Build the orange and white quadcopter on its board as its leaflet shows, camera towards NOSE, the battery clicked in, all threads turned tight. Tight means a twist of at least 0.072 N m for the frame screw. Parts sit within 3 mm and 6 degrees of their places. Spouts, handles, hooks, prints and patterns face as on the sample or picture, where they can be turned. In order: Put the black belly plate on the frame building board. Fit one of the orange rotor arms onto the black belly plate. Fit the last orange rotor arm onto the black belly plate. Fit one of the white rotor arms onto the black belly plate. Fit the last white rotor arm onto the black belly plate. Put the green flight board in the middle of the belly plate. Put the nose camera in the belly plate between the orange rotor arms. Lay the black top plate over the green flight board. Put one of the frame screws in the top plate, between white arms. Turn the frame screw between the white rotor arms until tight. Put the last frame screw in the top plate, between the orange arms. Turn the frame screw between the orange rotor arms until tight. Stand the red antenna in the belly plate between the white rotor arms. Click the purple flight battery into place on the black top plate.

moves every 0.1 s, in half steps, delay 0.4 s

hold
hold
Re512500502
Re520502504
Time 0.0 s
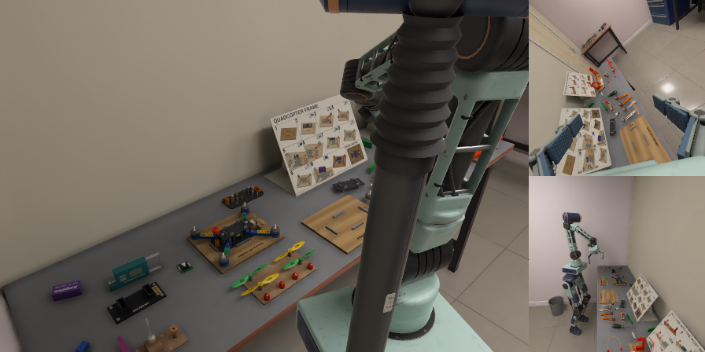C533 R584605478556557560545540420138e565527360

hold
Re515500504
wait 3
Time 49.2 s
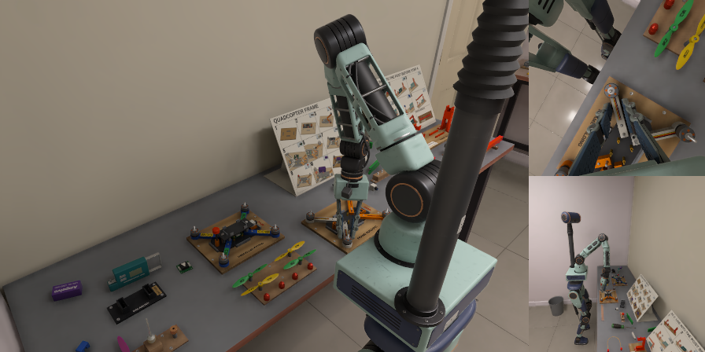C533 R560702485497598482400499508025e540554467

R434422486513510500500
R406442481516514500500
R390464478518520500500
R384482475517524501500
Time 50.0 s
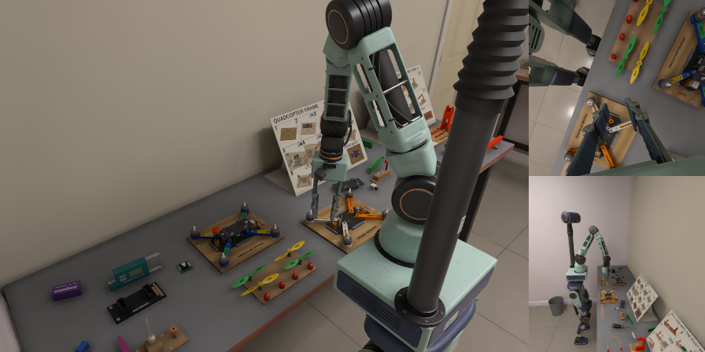C533 R534679479495600499403496524038e541536431

R382500476506528518500
R382500476502528520500
R382498476498528521500
R383498477492528519500
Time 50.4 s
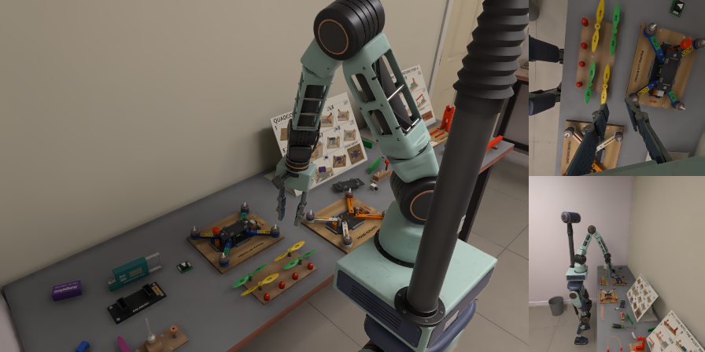C533 R508679473489599509411486544038e534538419

R382498476486528514500e453534476
R380500474481526507500
R383502474476524501500
R384510475475522495500
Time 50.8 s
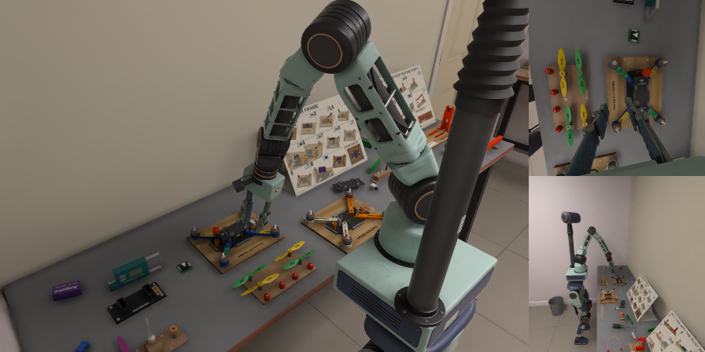C533 R482679466478597511426476563038e527542413

R386522477478518492500
R400536478482514493500
R421554482487510494500
R451558490e458566512
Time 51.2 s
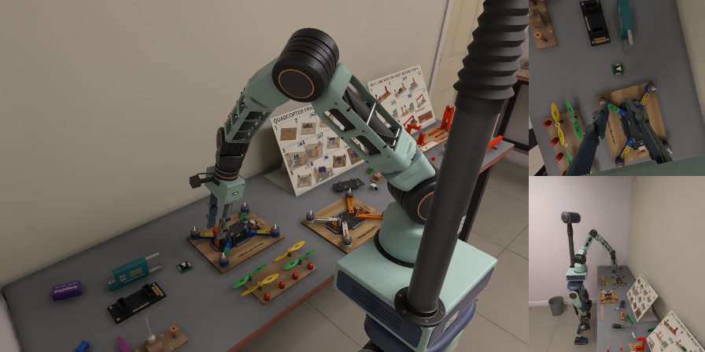C533 R457679460480598498439489579038e512554408

R477548496497502500500
R493528502
R500512503
R500504500
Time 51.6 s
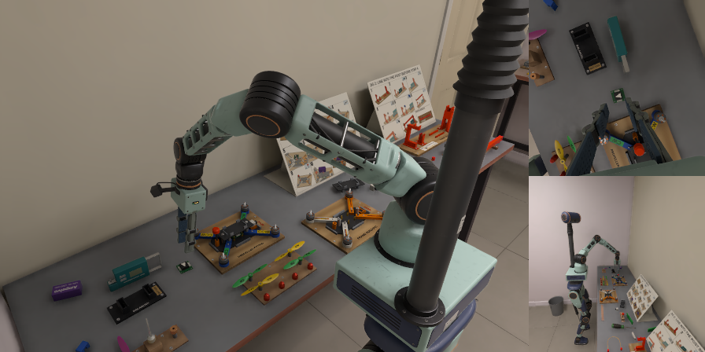C533 R439690455486598490445501584038e500571410

R500500500
hold
R502510501
R500526500
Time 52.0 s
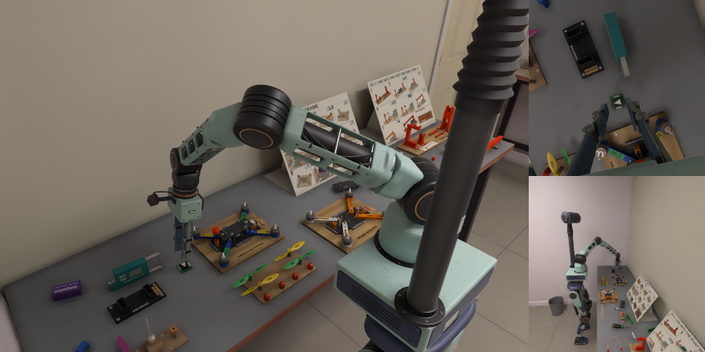C533 R438694455485598489446501584038e498574411

R498538499
R500544500
R500538500
R500526500
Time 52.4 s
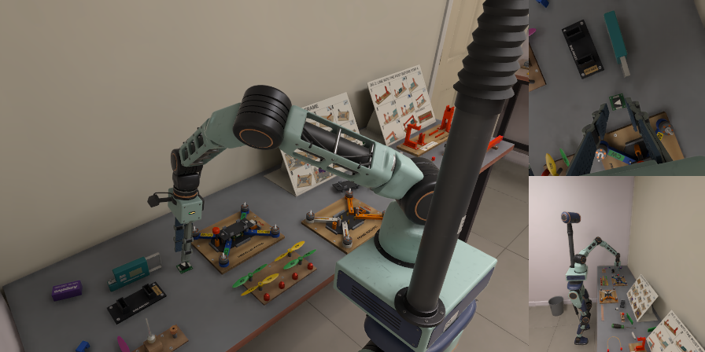C533 R438696455485598489446501584038e498576412

R500514500
hold
hold
R500500500500500500478
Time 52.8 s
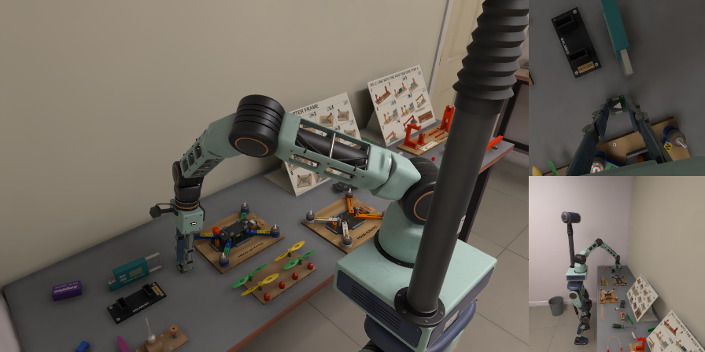C533 R438704455485598489446501584038e496580413

hold
hold
hold
hold
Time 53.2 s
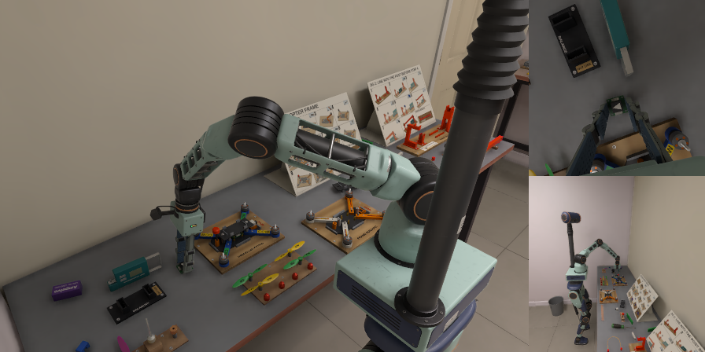C533 R438705455485598489446501584038e495580413

hold
hold
hold
R500484500
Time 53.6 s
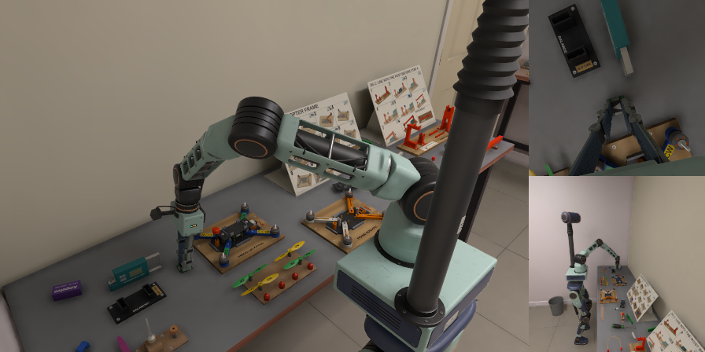C533 R438705455485598489446501584021e495580413

R500462500
R506436502502496501500
R518416507505494504500e531440479
R545410518510488506500
R570418525515482507500
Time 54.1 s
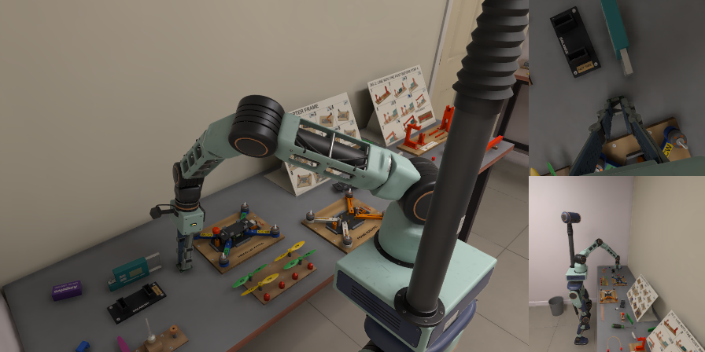C533 R438701455485598489446501584021e496578413

R590440537520474507500
R604462541525466505500
R610484543529460503500
R612496545530456502500
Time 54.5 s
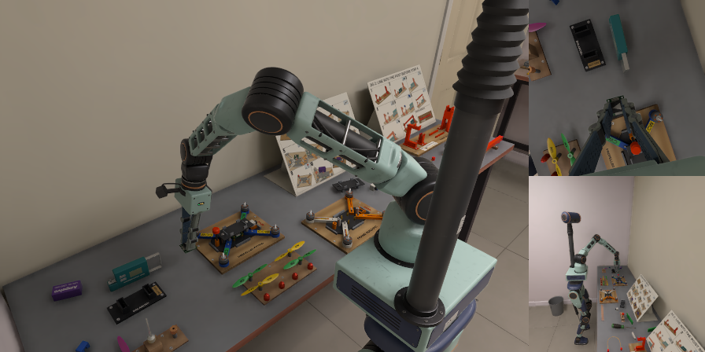C533 R447683459480598495438491578021e507561409

R614500545528454495500e560454538
R616500546523452488500e553464537
R616502543516452482500
R616502543511454478500
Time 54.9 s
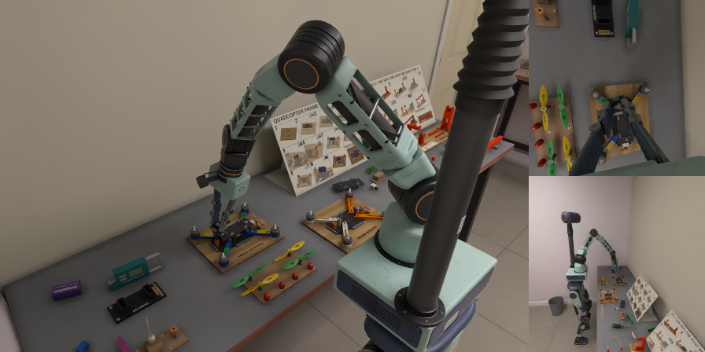C533 R470677469474596509420473553021e523545415

R616502543508452478500
R614502545505452478500
R614502545501452477500
R614502542497452479500
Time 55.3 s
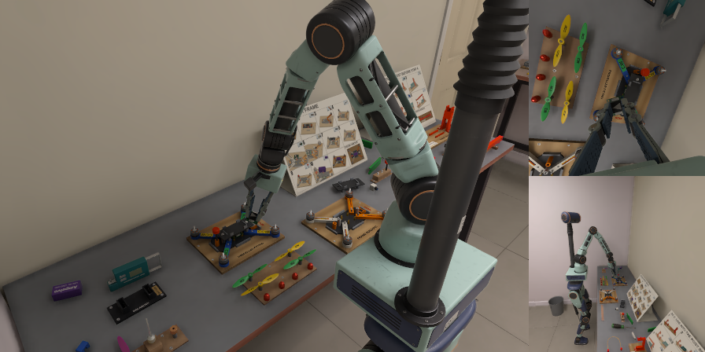C533 R496677479479597515404477517021e534538424

R616500543491450479500e512506544
R616500543487452478500
R613504543484454479500
R613510543481458482500
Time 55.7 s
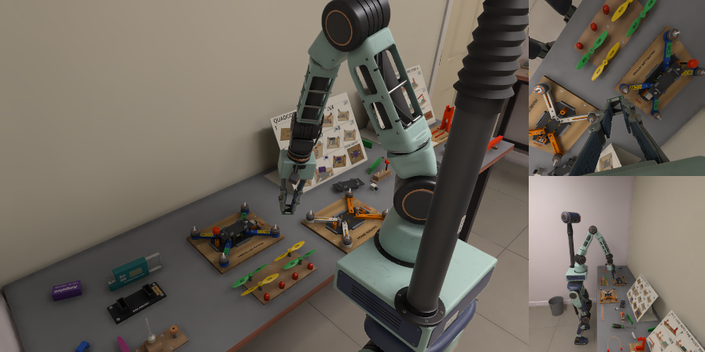C533 R521677489489599511402491481021e541536434

R611522542480468486500
R604536538482474487500
R582556530485482490500
R554568520492490494500
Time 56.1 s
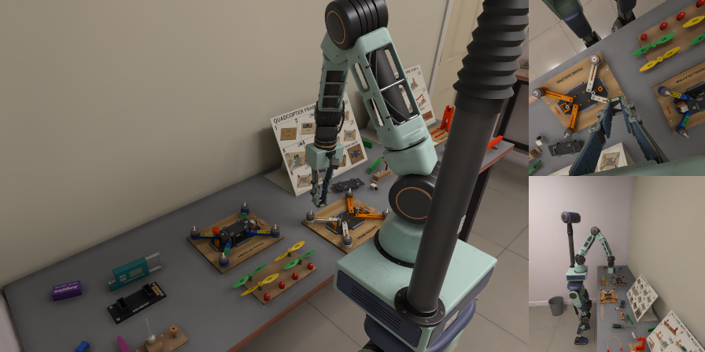C533 R546678500502600498415500448021e543540447

R526560509497496497500e490544549
R506542502e488530527
R500520500501500498500e494514510
R500506500
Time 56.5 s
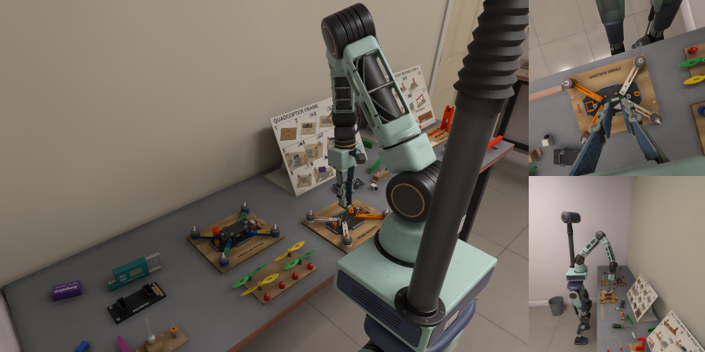C533 R564690507510599487423499436021e543551465

hold
hold
R499502502
R500506500
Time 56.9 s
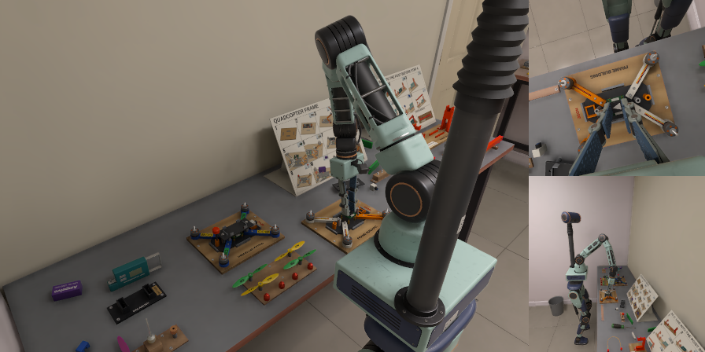C533 R565696507511599487423499436021e541555469

R500508500
R500506500
R500506500
R500508500
R500508500
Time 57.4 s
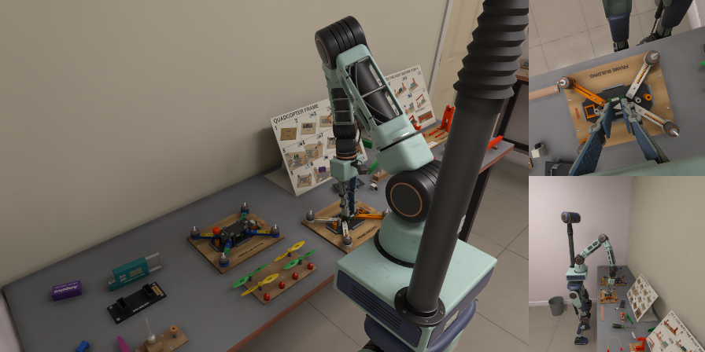C533 R565697507510599487423499436021e541556470

R500508500
R501506498
R500502500502498501500
R500500500
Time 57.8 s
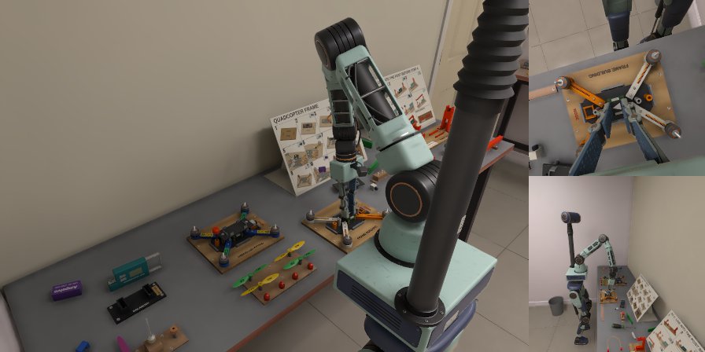C533 R565698507510599486423499436021e541557470

R500500500500500500500
hold
R500500500500500500510
R500500500500500500508
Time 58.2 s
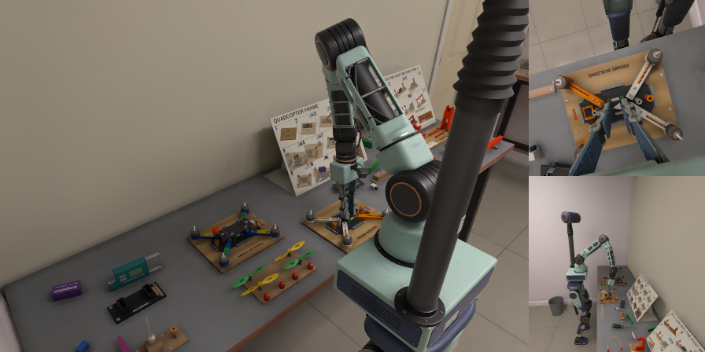C533 R565699507510599487424499435021e541557471

hold
hold
R500492500
R500478500
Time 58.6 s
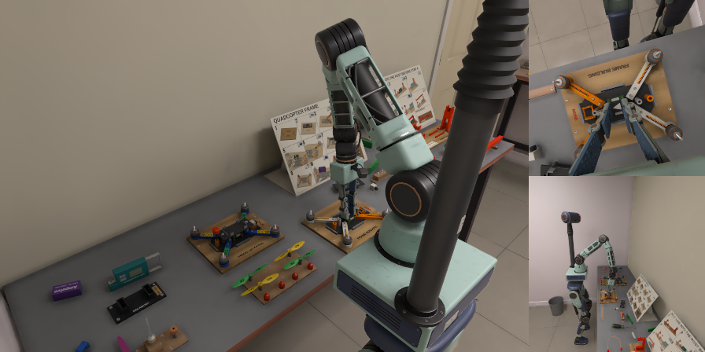C533 R565699507510599487424499435029e541557471

R505458504502500501506
R508436512506500502500
R521428531516502506500
R540436561529502509500
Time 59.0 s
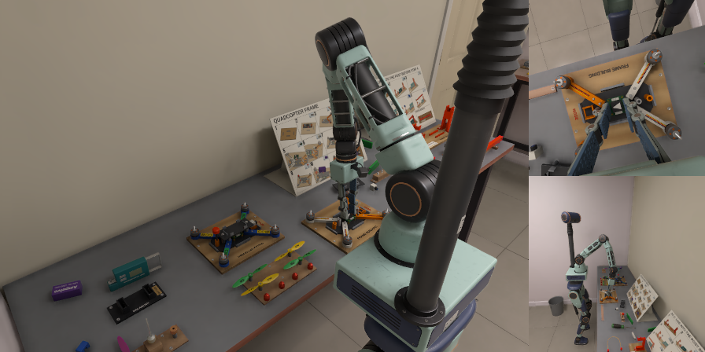C533 R565697507510599487424499435029e541556470

R556454582533502510500
R564472591533502507500
R566488595524504502500e546508529
R566498595513504500500e528530550
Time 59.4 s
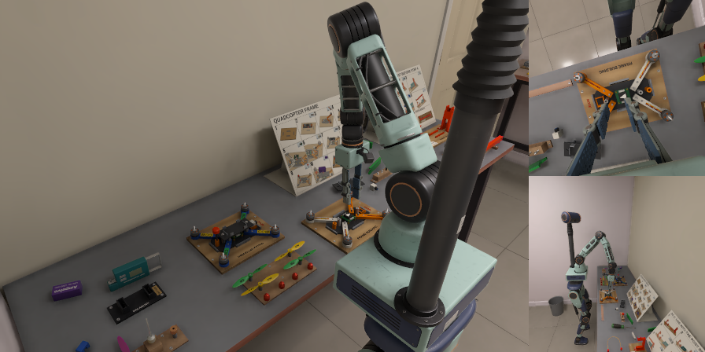C533 R570683515505600500423504436035e550545462

R566508595499504502500
R566516592485504503500
R558530580479502503500
R546546563481502504500
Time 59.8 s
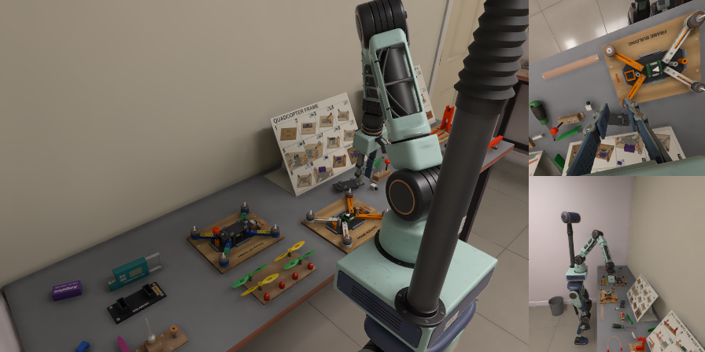C533 R584679536502598517421512440035e561546468

R532548543487502502500
R515542523494500500500
R502528507
hold
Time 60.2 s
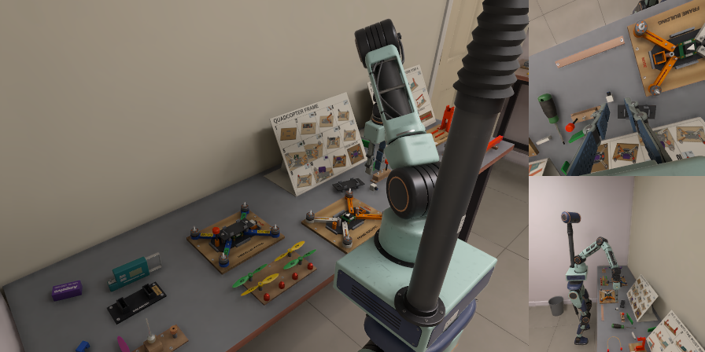C533 R596685554499600503420501441035e567564487

hold
hold
R499500502
R499510502
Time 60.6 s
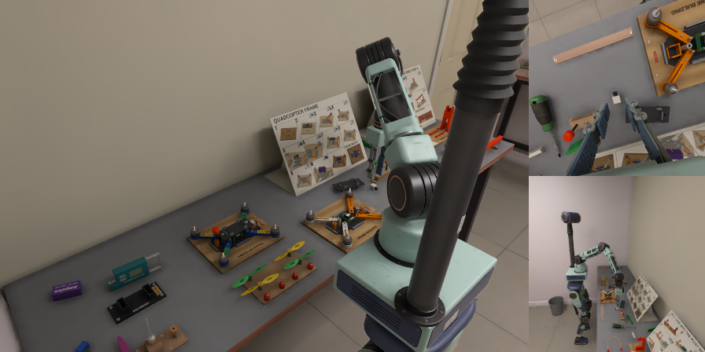C533 R598691557499600500420499441035e569572491

R500526500
R500538500
R500544500
R500538500
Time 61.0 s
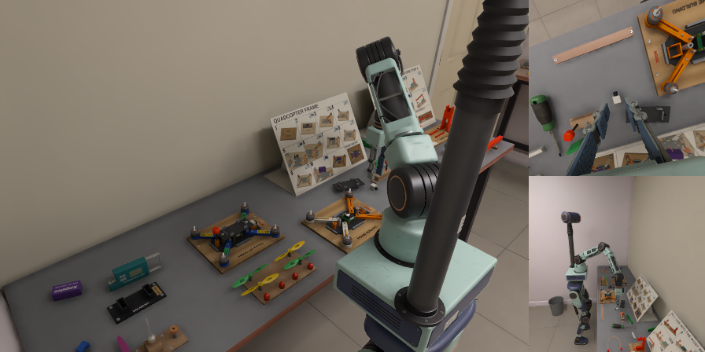C533 R598692557499600500420499441035e569572492

R500528500e497520510
R500514500
R498506499500500500500
hold
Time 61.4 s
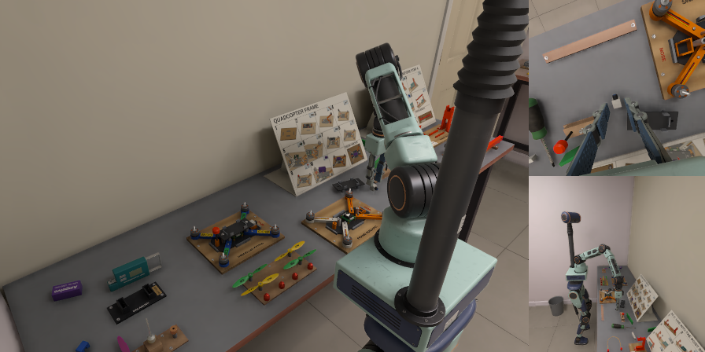C533 R598701557499600500420499441035e570577494

R500500500500500500478
hold
hold
hold
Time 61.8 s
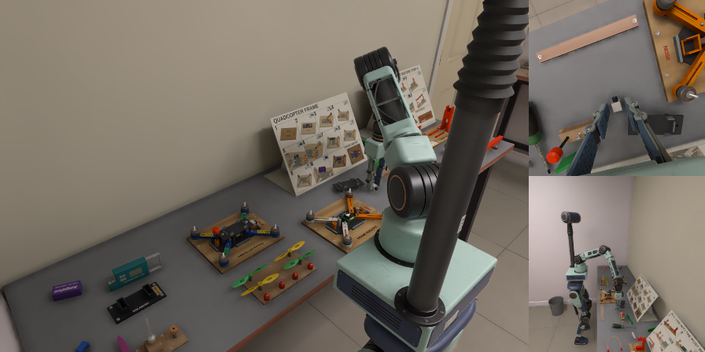C533 R598703557499600500419499441035e569578495

hold
hold
hold
hold
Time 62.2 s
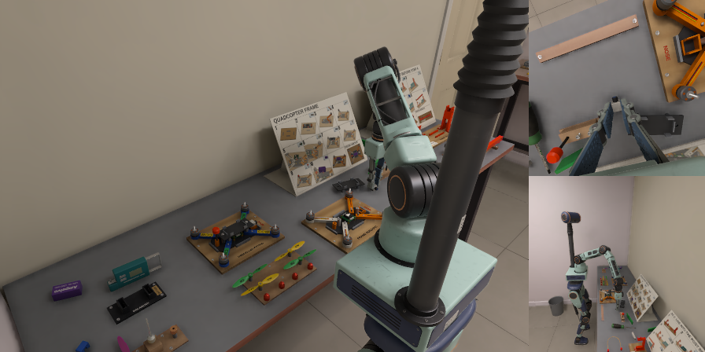C533 R598703557499600500419499441018e569578495

R500486500
R498468499
R498444496503492500500
R495424493507480498500
R490420481510462498500
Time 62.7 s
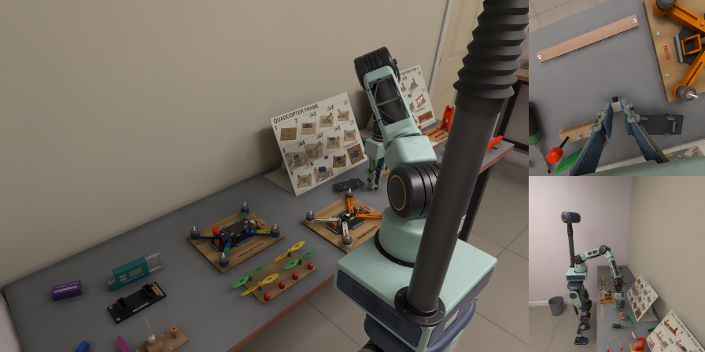C533 R598702557499600500419499441018e569577495

R483426470510446495500
R480442462508440494500
R474456454505438494500
R472472447502440494500
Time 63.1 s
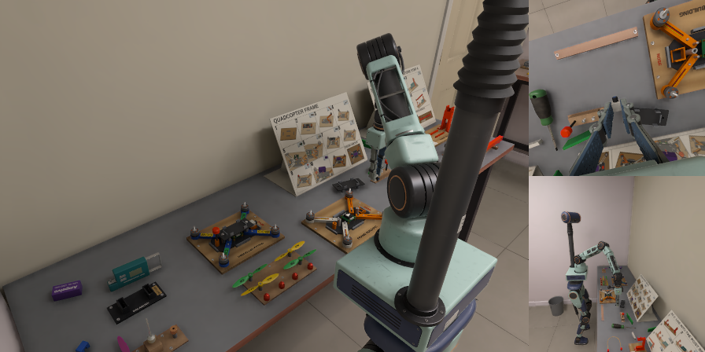C533 R597687555500600506430504429018e569564487

R470482443500438494500e502458452
R468492442497438495500
R467500440497438495500
R468506442494438495500
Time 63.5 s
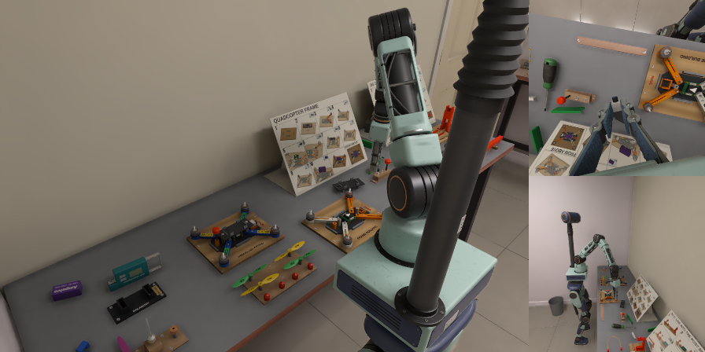C533 R592676545501599512470512405018e570549474

R468514442491438495500
R470526443490440497500
R473540445488442498500
R477558457487452500500
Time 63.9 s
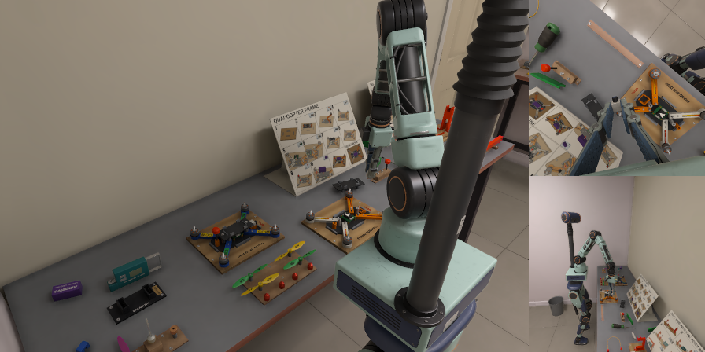C533 R585676531500599511518510402018e572543466

R483570470490466499500
R492562485494482500500
R497540495499494502500
R501520498
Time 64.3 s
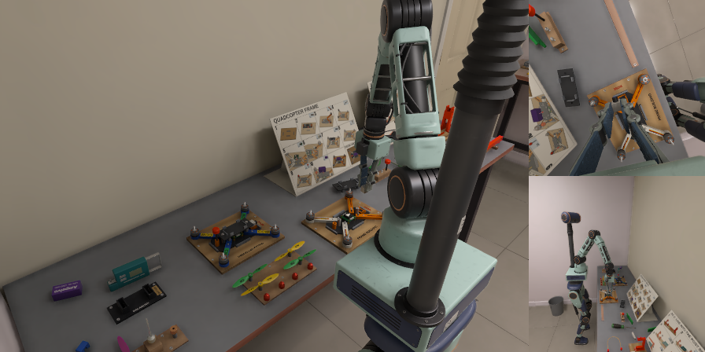C533 R579685520500600502557502418018e573544467

R500506500
hold
hold
hold
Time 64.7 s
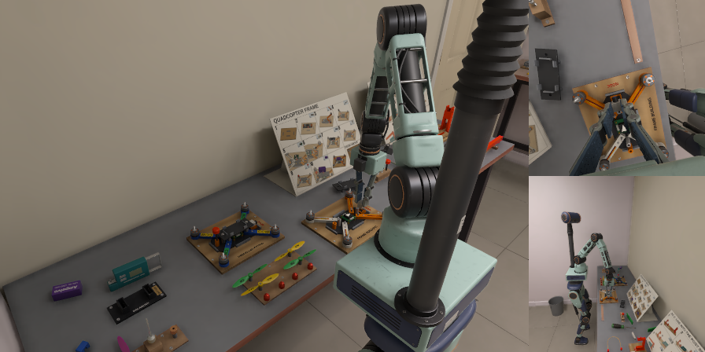C533 R578695518499600500564500424018e574549474

R502504501
R502508501
R502508501e490504505
R500506503e490504505
R499506502e496504505
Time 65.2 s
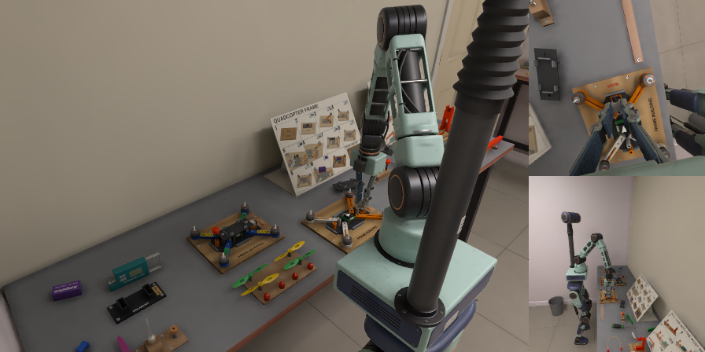C533 R578695518499600500564501423018e574549474

R500508500e499504504
R498508499e502504504
R498508499
R498508499
